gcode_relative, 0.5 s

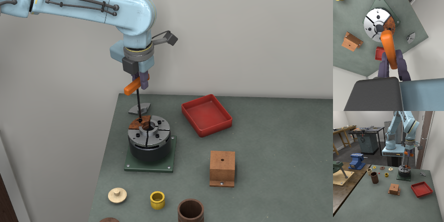R 588 284 217, 0 2 -100, -84 55 1, 15. Camera 784 -719 1058, -10 73 -68, 99 10 -5

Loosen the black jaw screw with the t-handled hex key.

G91 G1 X1.6 Y-6.7 Z-12.3 A0.0 B0.1 C-29.4 S0.0
